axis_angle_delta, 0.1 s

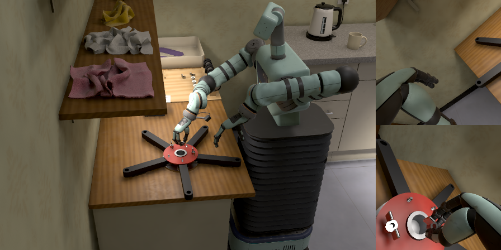R 501 149 92, -1 3 -100, 89 46 1, 9, tips 13 26 104, 21 48 105, 5 48 105. L 361 471 311, 0 0 -100, -98 -18 0, 81, tips 13 10 103, 18 -89 104, 3 -90 105. Base. Camera 634 1624 1123, -9 -84 -54, -99 11 0

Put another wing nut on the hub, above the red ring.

right position: 0.4 4.7 -0.4; rotation: 0.14 -0.12 0.98 5.0; gripper: 0.0; thumb: 0.0 1.2 -0.4; index: -0.1 -0.5 -0.2; middle: -0.1 -0.8 -0.4
left position: 0.0 0.0 0.0; thumb: 0.0 0.0 0.0; index: 0.0 0.0 0.0; middle: 0.0 0.0 0.0
base: 0.0 0.0 0.0
